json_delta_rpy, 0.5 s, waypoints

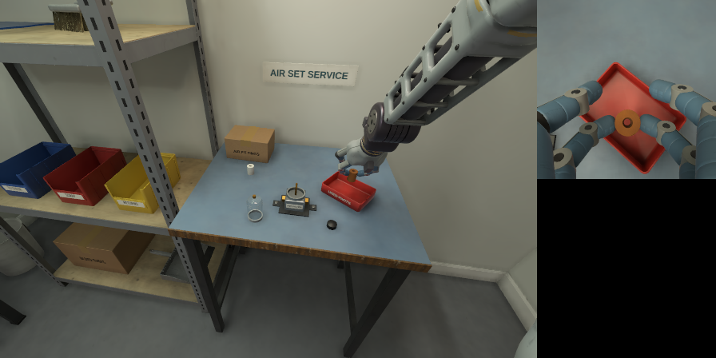R 925 49 109, 58 5 -81, 8 -100 0, 42, tips 19 -29 146, 18 29 146, -18 19 146, -18 -18 145. Camera 325 204 505, 78 13 -61, 16 -99 0

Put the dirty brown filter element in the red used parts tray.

{"arm": {"position": {"x": 1.0, "y": -4.9, "z": -23.6}, "rotation": {"roll": -0.1, "pitch": -0.1, "yaw": -0.2}, "thumb": {"thumb_x": 0.0, "thumb_y": -0.8, "thumb_z": -0.2}, "index": {"index_x": 0.0, "index_y": -0.2, "index_z": 0.0}, "middle": {"middle_x": 0.0, "middle_y": -6.6, "middle_z": -2.0}, "ring": {"ring_x": 0.0, "ring_y": 7.2, "ring_z": -2.2}}}
